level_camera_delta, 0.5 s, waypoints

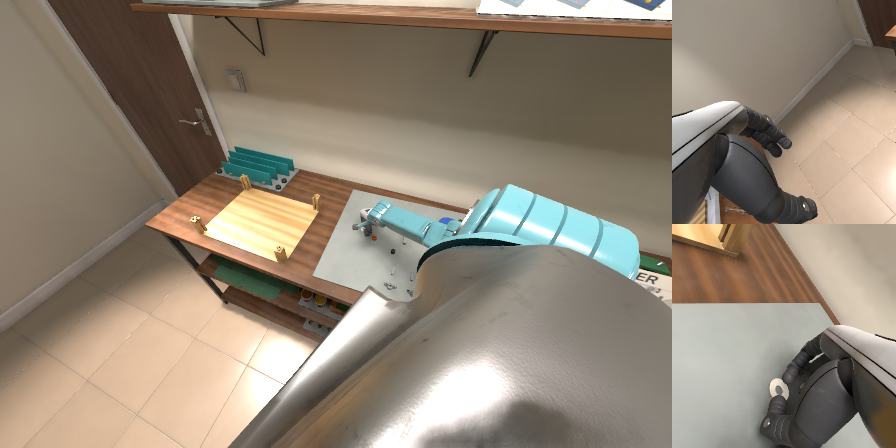R 118 695 603, 0 100 0, -13 0 99, 8, tips 18 30 106, 18 63 108, 6 44 68. L -558 240 -122, 0 100 0, 89 0 -45, 60, tips 15 -9 125, 23 -84 126, 7 -85 126. Base. Head -49 48. Camera 703, 0 74 67, 100 0 0

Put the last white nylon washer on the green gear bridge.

R518444510500510500496t500501499i500497498m500500498 L500500500500500500501t500500500i500500500m500500500 B500500500
